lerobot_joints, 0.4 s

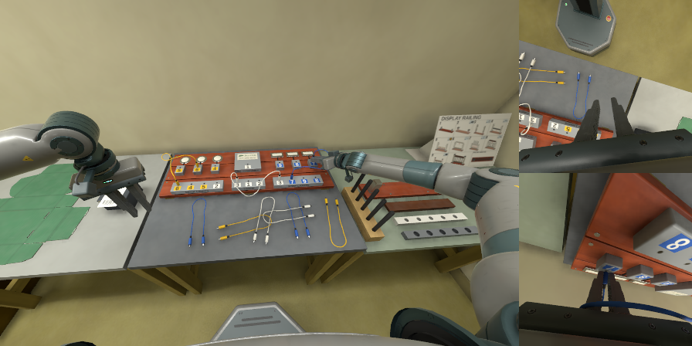R joints 69 55 -96 86 -142 16 -131, 788 -348 76, 75 29 -59, -35 94 1, 11. L joints 86 66 -81 134 -87 95 -87, 431 322 243, 0 0 -100, -42 91 0, 26. Torso joints 761. Base. Camera 131 -5 687, 69 -5 -72, -8 -100 0
{"right_j1.pos": 68.6, "right_j2.pos": 54.7, "right_j3.pos": -96.2, "right_j4.pos": 86.0, "right_j5.pos": -142.4, "right_j6.pos": 16.4, "right_j7.pos": -131.4, "right_grip.pos": 8, "left_j1.pos": 86.3, "left_j2.pos": 66.2, "left_j3.pos": -80.6, "left_j4.pos": 133.9, "left_j5.pos": -87.1, "left_j6.pos": 95.4, "left_j7.pos": -87.5, "left_grip.pos": 20, "t1.pos": 761.1, "forward.pos": 0.0, "left.pos": 0.0, "turn_left.pos": 0.0}

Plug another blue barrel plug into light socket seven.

{"right_j1.pos": 70.6, "right_j2.pos": 54.3, "right_j3.pos": -98.9, "right_j4.pos": 85.9, "right_j5.pos": -139.4, "right_j6.pos": 16.9, "right_j7.pos": -132.7, "right_grip.pos": 0, "left_j1.pos": 86.4, "left_j2.pos": 66.1, "left_j3.pos": -80.6, "left_j4.pos": 133.6, "left_j5.pos": -87.0, "left_j6.pos": 95.5, "left_j7.pos": -87.6, "left_grip.pos": 20, "t1.pos": 760.0, "forward.pos": 0.0, "left.pos": -0.1, "turn_left.pos": 0.0}
